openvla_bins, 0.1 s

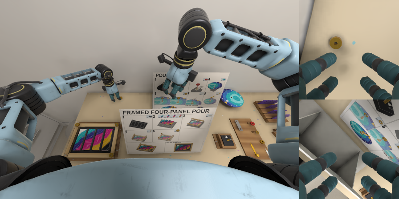R 100 -38 413, 0 54 84, 66 -63 40, 32, tips 19 -24 131, 19 24 131, -19 24 131, -19 -24 131. L -235 -20 701, 1 56 83, 36 78 -52, 32, tips 19 24 131, 19 -24 131, -19 -23 131, -19 24 131. Base. Head 0 57. Camera 648, 0 -54 -84

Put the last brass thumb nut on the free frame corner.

128 128 128 128 128 128 73 128 128 128 128 128 128 128 128 128 128 128 128 128 126 130 128 126 124 73 128 128 128 128 128 128 128 128 128 128 128 128 128 128 128 128 128
